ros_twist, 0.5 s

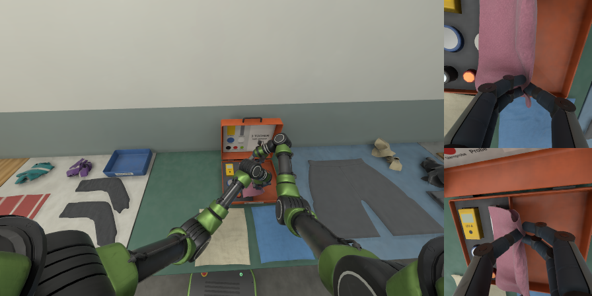R 673 -176 100, 12 18 -98, 10 -98 -17, 0, tips 0 0 143, 12 15 144, -12 10 146. L 511 -186 98, 11 -4 -99, 9 -99 6, 0, tips 0 16 143, 12 4 143, -12 5 144. Base. Camera 114 2 852, 67 3 -75, 4 -100 0

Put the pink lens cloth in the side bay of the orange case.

right_twist: {linear: {x: 0.006, y: -0.061, z: -0.039}, angular: {x: 0.06, y: -0.02, z: 0.00}}
right_gripper: {position: 0.000}
right_thumb: {thumb_x: 0.000, thumb_y: 0.000, thumb_z: 0.000}
right_index: {index_x: 0.000, index_y: 0.000, index_z: 0.000}
right_middle: {middle_x: 0.000, middle_y: 0.000, middle_z: 0.000}
left_twist: {linear: {x: 0.005, y: -0.059, z: -0.039}, angular: {x: 0.07, y: -0.03, z: 0.00}}
left_gripper: {position: 0.000}
left_thumb: {thumb_x: 0.000, thumb_y: 0.000, thumb_z: 0.000}
left_index: {index_x: 0.000, index_y: 0.000, index_z: 0.000}
left_middle: {middle_x: 0.000, middle_y: 0.000, middle_z: 0.000}
cmd_vel: {linear: {x: 0.000, y: 0.000}, angular: {z: 0.000}}
